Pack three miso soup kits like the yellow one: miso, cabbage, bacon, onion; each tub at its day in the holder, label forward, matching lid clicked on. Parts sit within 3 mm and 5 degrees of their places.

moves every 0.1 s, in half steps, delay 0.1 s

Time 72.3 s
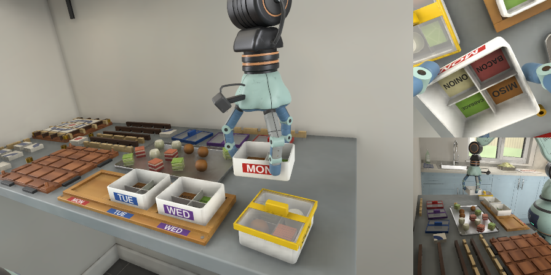C520 R518550361500600500487500599094t500443647i546526647m453527646e463429328

R380494527500504503500
R380494527
R380494527501502502500
R383494527500502500500
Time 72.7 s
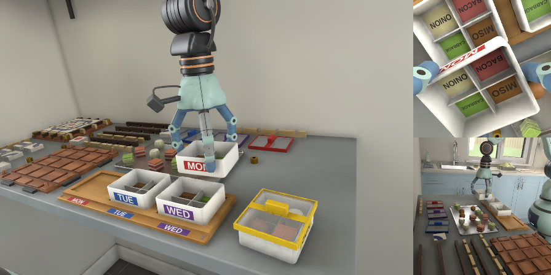C520 R492548367500600500489500599094t500442647i547526647m453526647e449422326

R382494526498504501500
R380494527
R383494527501502502500
R380496530501502502500
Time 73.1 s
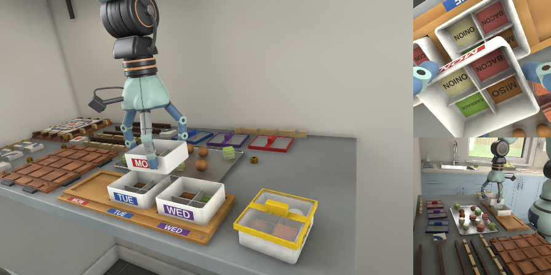C520 R466547373501600499491501600094t500442647i547526647m453526647e439418324

R383502527500504503500
R396520525
R412538522501502502500
R443548515501502502500
